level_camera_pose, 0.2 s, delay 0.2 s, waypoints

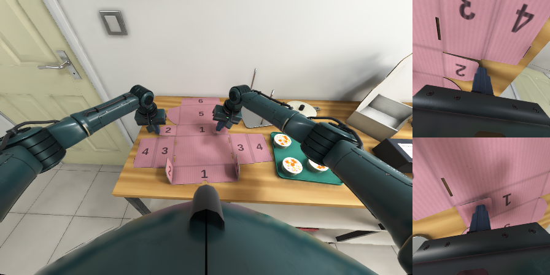R 57 512 509, -29 94 15, -96 -29 -6, 0. L -221 513 493, -2 98 18, -100 -1 -6, 0. Base. Head 0 49. Camera 535, 0 75 66, 100 0 0
R514628377471594515404471494000 L445628373498598518400499494000 B500500500 E500500

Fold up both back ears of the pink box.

R514630377471595515404471494000 L447623374500598517400501494000 E502499
